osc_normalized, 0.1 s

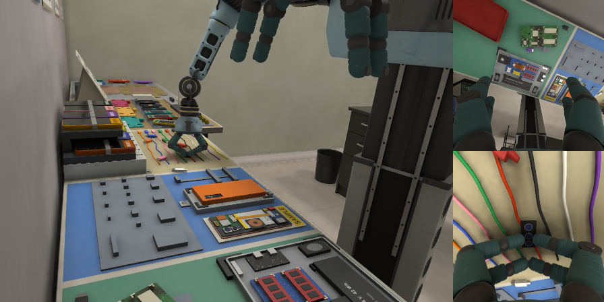R 131 -546 -1, 11 13 -99, -77 64 0, 9, tips 19 -12 109, 19 13 109, -19 7 106, -19 -8 106. L 449 22 350, 0 0 -100, 0 -100 0, 112, tips 19 66 131, 19 -66 131, -19 -66 131, -19 66 131. Base. Camera 726 201 356, -68 -66 -32, -71 70 7

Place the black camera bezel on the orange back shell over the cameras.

[0.013, 0.040, 0.000, 0.000, 0.000, 0.000, 1.00, 0.000, 0.000, 0.000, 0.000, 0.000, 0.000, 0.000, 0.000, 0.000, 0.000, 0.000, 0.000, 0.000, 0.000, 0.000, 0.000, 0.000, 0.000, -1.00, 0.000, 0.000, 0.000, 0.000, 0.000, 0.000, 0.000, 0.000, 0.000, 0.000, 0.000, 0.000, 0.000, 0.000, 0.000]
